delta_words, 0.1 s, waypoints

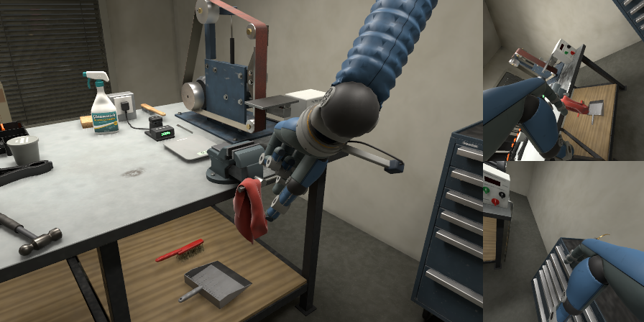R 835 340 933, 0 100 0, 14 0 99, 154, tips 26 -17 196, 37 167 199, 7 168 200, -22 168 194. L 78 382 696, -41 90 15, -6 14 -99, 55, tips 18 -12 198, 37 -114 204, 11 -72 101, -19 -69 90. Camera 1421, 0 40 92, 100 0 0

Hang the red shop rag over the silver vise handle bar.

R right 1 tipaway 0 L left 2 up 1 near 1 tipaway 0 open 1t500501500i500499500m500501500r500500500
